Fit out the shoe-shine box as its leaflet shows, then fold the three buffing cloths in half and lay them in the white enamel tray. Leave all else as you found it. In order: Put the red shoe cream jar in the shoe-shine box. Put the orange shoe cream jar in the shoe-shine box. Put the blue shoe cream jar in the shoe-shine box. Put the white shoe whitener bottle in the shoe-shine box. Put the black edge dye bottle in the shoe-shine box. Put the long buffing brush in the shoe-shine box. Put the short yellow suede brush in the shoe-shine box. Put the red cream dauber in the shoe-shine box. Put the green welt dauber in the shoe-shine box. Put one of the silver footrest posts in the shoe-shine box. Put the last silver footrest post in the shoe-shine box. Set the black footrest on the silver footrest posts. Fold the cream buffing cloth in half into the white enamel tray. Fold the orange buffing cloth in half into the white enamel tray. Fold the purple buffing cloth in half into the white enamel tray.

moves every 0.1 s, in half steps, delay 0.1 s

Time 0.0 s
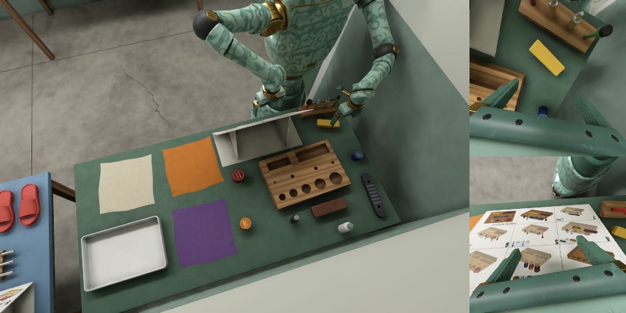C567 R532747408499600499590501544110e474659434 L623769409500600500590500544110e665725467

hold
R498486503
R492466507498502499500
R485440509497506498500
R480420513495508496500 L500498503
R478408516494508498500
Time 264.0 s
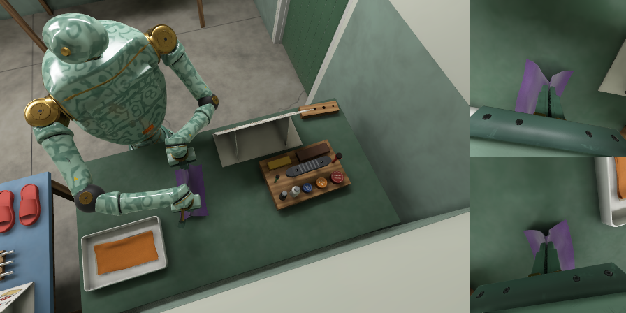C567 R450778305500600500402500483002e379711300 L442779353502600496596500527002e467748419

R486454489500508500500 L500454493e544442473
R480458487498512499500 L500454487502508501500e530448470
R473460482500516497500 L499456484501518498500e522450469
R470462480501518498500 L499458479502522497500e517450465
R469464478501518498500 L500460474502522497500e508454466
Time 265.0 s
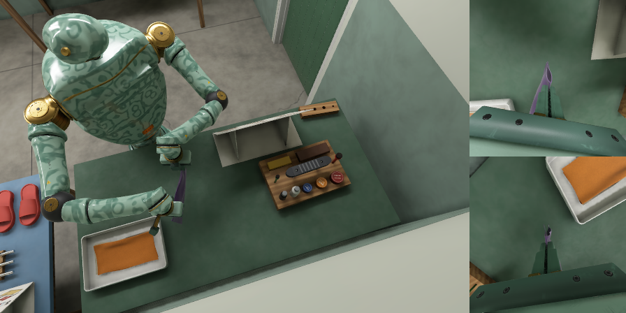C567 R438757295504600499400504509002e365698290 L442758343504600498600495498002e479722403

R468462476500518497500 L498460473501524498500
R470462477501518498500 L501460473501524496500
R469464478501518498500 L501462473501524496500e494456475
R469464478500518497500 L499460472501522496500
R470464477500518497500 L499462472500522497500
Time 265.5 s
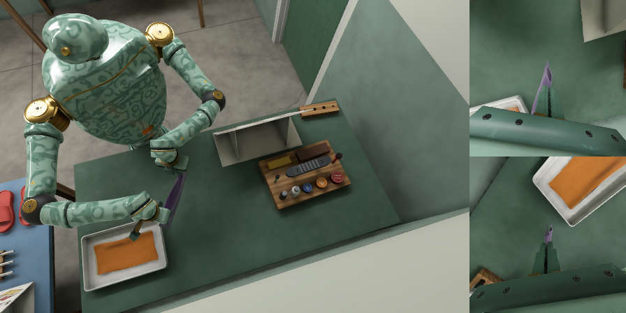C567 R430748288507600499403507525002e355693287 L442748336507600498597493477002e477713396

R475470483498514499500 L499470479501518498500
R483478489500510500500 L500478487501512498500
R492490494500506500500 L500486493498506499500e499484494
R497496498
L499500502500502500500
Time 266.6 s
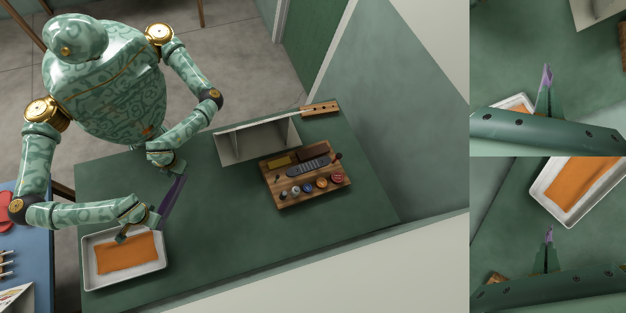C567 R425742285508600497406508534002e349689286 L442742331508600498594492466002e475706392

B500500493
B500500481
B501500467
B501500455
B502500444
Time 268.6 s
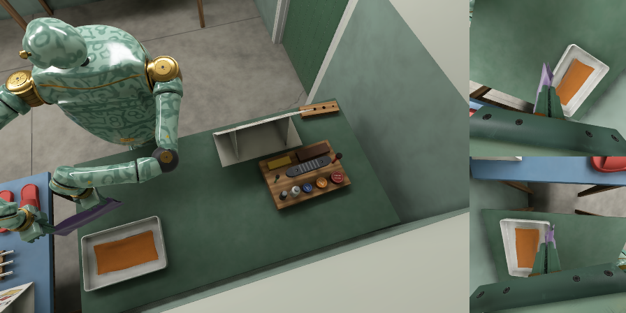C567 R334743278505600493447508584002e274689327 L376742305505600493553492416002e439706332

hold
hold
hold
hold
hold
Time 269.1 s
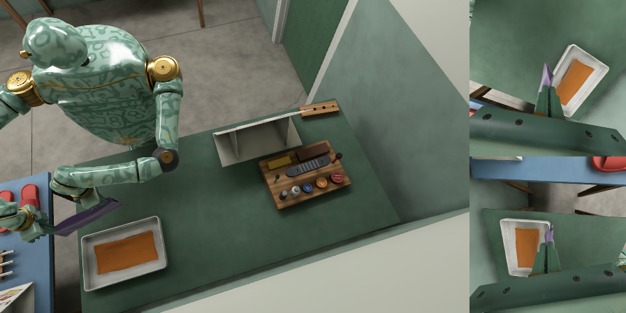C567 R334742278505600493447508584002e274689327 L376742305505600494553492416002e439706332

hold
hold
hold
hold
hold
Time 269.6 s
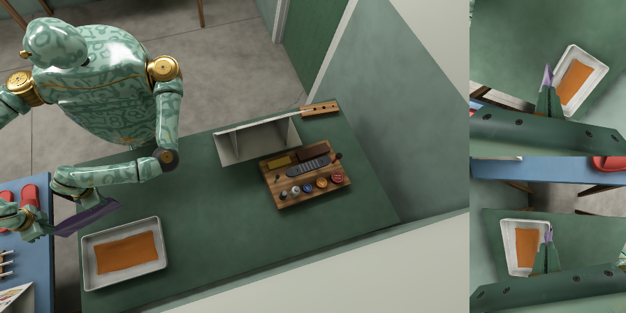C567 R334742278505600493447508584002e274689327 L376742305505600493553492416002e439706332

hold
hold
hold
hold
hold
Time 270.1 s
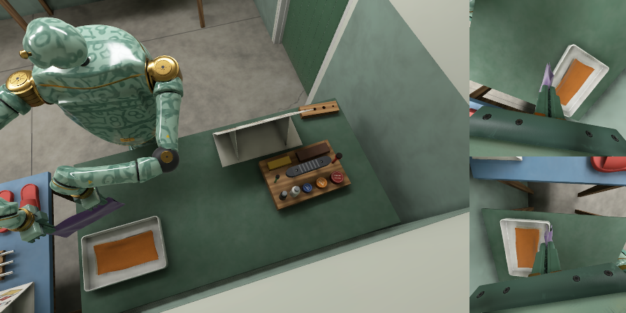C567 R334742278505600493447508584002e274689327 L376742305505600493553492416002e439706332

hold
hold
hold
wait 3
R509504492498502499500 L510504490498502499500
R519510482497504498500 L523510477496504499500
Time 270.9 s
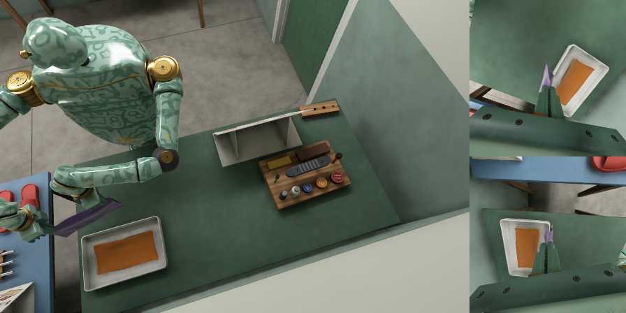C567 R334742278505600493447508584002e274689327 L376742305505600494553492416002e439706332

R531518473494508498500 L535518461494508498500
R537520468492510497500 L543522455492510497500
R540522465492510497500 L545524451492510497500e522518507
R539522462491510495500 L546524450492508497500
R539522462490510497500 L546522450491508495500
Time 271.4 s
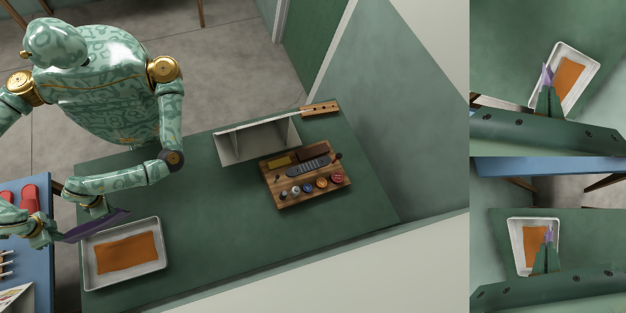C567 R341747271506599489452513587002e281692323 L385747295506599489547487413002e443711334

R539522462490510497500 L545522449491510495500
R537520458490510497500 L543522447490510497500
R534520456489510494500 L540520445490510497500
R529516452485510493500 L535516441486510495500
R526514450482508494500 L532514436484508495500e494518505
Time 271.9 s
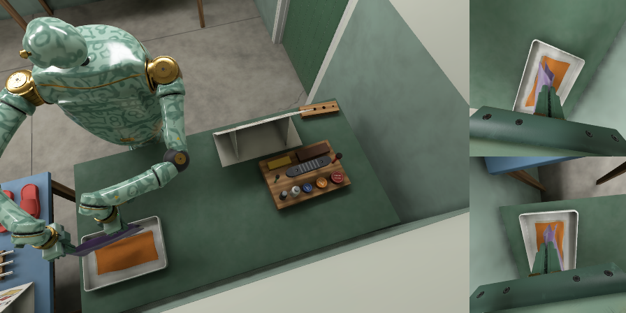C567 R351753261508598481461521589002e292696319 L396753281508598481540479411002e446717336

R524512445482508494500 L528512434481508495500e489518504
R525510444482508494500 L528512434481508495500e492510501
R524510443482508494500 L527510432480508493500
R523510444481508495500 L527510432480508493500
R521512446479508494500 L525508431481508495500
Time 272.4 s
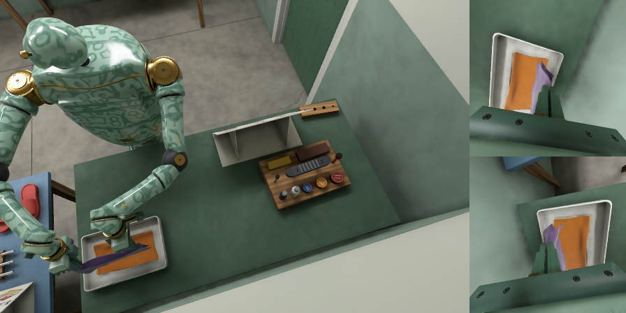C567 R358757247512594467469535588002e301701317 L404756264511594468532466412002e443719337

R522514449480508493500 L526510434481508495500
R517522458482506494500 L523520444481506495500
R513528467484504495500 L517528455481504495500
R506530482487502497500 L510530475485504496500
R500524493491502498500 L503528490490502497500
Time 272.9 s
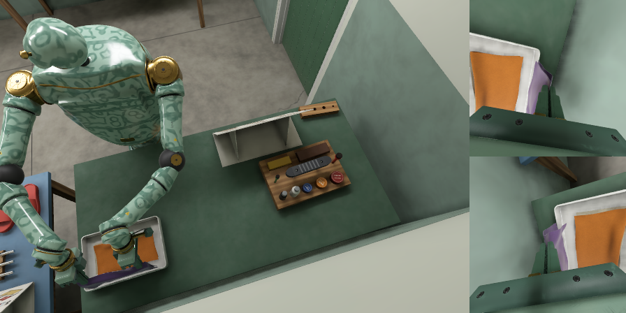C567 R363762235514587453476549584002e310706317 L411762249514587453525451416002e441717336

R499520502 L499524502
R497520508 L498520506
R496524512498500499500 L496522512498500499500
R495528516 L495528516
R493528522 L496528522
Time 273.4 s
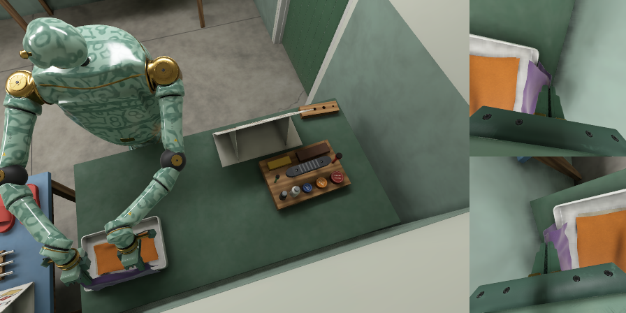C567 R363768235514585449477553582002e309709318 L411768249514585449523447418002e442721337

R493524525e479504504 L495524524
R492524527 L494524528
R491522528 L492522530
R492524530 L492524530
R491522528 L492524527
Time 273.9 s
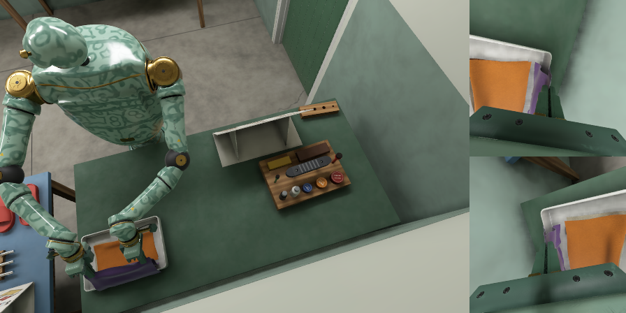C567 R361775241515585449477553582002e304712319 L409775255514585449523447418002e445726341

R492522527 L494524528
R491524528 L494522528
R492524530 L494524528
R492522530 L494524528
R494522528 L494522528
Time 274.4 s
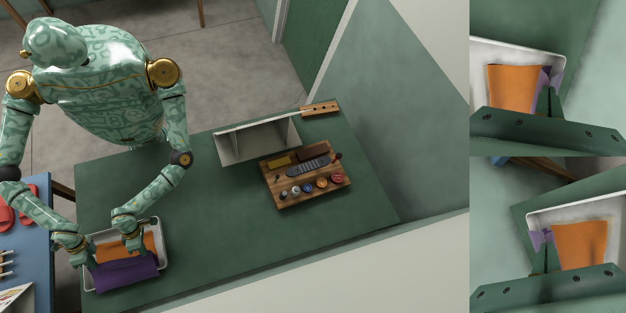C567 R359782248515585449477553582002e298715321 L407781262514585449523447418002e447732344

R491522528 L494522528
R491522528 L492522530
R492522530 L492522530
R492522530 L492522530e508512509
R491522528 L494522528
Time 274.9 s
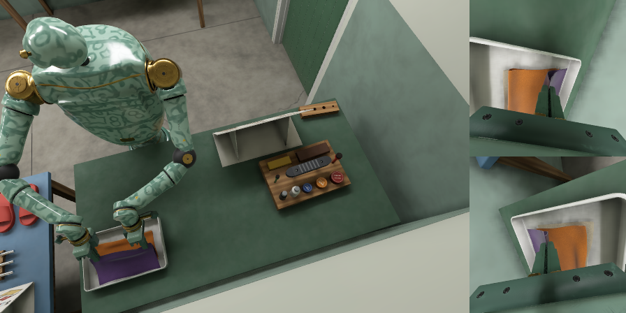C567 R357788256515585449477553582002e293718324 L404787269514585449523447418002e448737348

R491522528 L494522528
R492520527 L494522528
R495516524 L495518524
R497512518 L498512516
R497506508 L498506509
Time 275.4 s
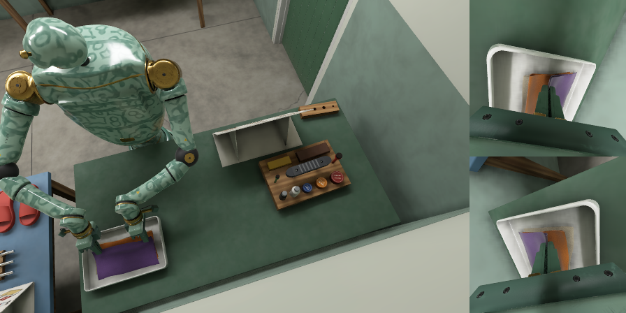C567 R355793263515585449477553582002e290721326 L403793276514585449523447418002e450740351

hold
hold
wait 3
R499500504 L499500504
R497502510 L498502509
R496502512 L499502512
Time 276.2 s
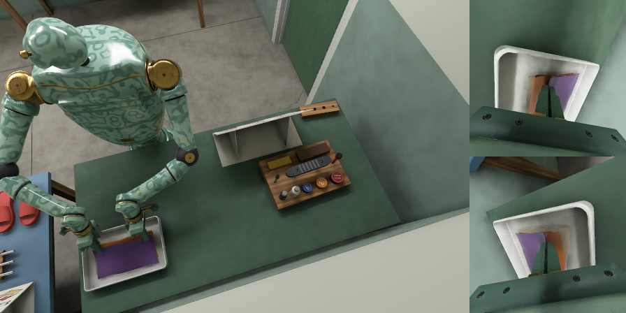C567 R355794264515585449477553582002e289722327 L402794277514585449523447418002e450741351

R497502510500500500510 L499502512500500500510
R498500506
R499498504500500500508 L498498503500500500508
R500496503
R500494503 L499494502
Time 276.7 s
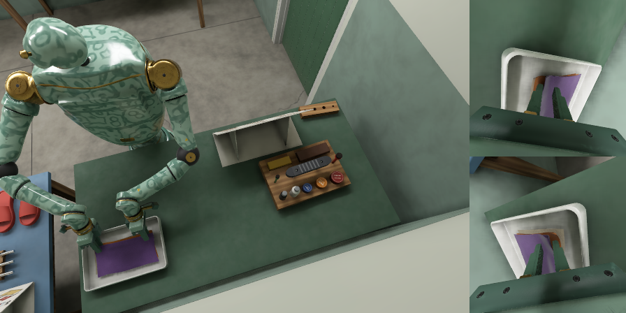C567 R354794266515585449477553582020e288722327 L402795279514585449523447418020e450742352

R499494504 L498494506
R497494508 L497494510
R496492512 L496494515
R496490515 L496490515
R496486515 L496484512
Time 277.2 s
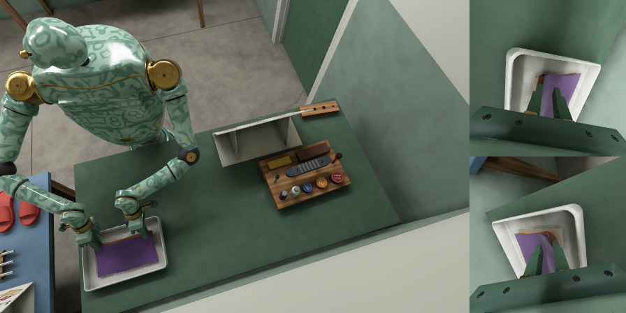C567 R354793267515585449477553582020e286722328 L401793281514585449523447418020e451742353

R497480513 L496478512
R496470512 L496470512
R497460513500500500503 L495462514500500500503
R496456512e485474496 L496458512
R497456510502500501507 L497456510501500498506
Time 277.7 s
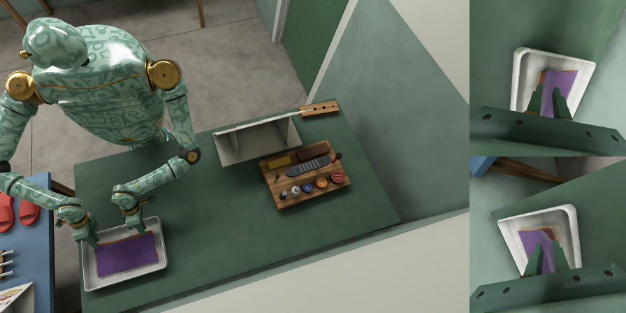C567 R353787270515585449477553581022e282719328 L400787284514585449524447419023e452742353

R496448512 L499446512
R492438517502500501522 L497438518502500501522
R485436526510500503500 L497438530510500503500
R479442534521500506524 L497442540519500505524e493492490
R475448542528500509500 L496448548528500506500e491488488
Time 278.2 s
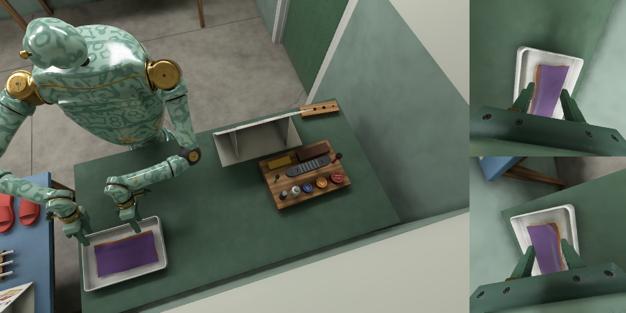C567 R351773275514586451476551583051e277711328 L399773289513586451524450417051e452742352

R471452548531500509524 L497452553532500507524e503472477
R469452550531500509500 L496452558532500507500e524442463
R468454548531500509511 L497452556530498508510e541418453
R475462539527500508500 L499460547525498507500e538418461
R482476529520500507500 L502474534522498504500e528436474
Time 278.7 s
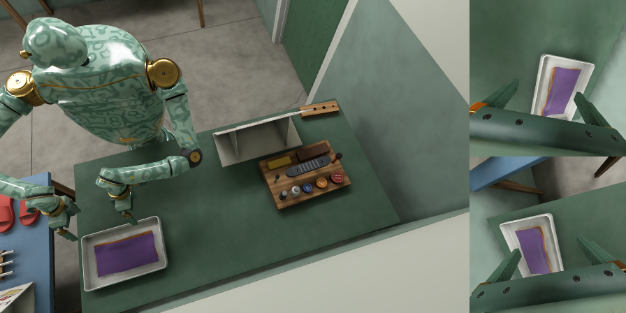C567 R343760286507596474473527593110e273699328 L398760302507596474526473407110e456731346

R491488515 L501486518e514462485
R496494505504500501500 Le505486494
R499498502
hold
hold
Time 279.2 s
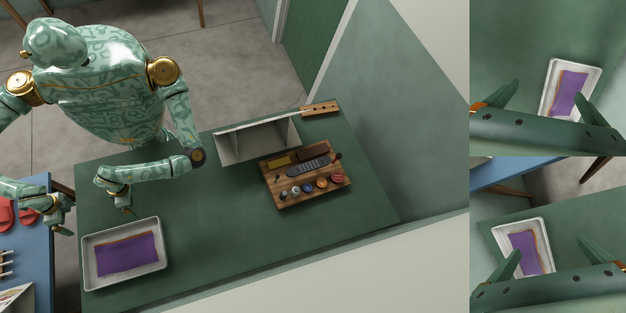C567 R341757290505598483473517595110e272696328 L399757306505598483527482405110e460722342

hold
R500500500
hold
hold
hold
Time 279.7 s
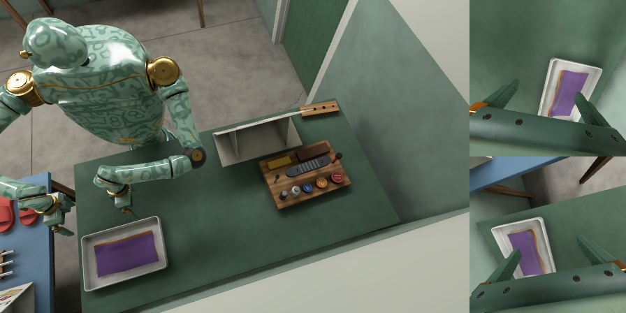C567 R341757290504598483473517595110e272696328 L399757306505598483527482405110e460722342

hold
hold
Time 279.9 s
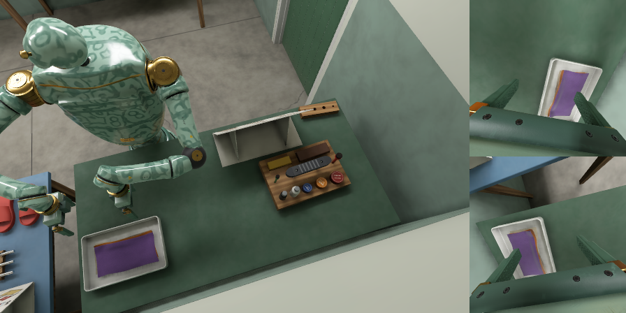C567 R341757290504598483473517595110e272696328 L399757306505598483527482405110e460722342

hold
hold
hold
hold
hold
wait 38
done
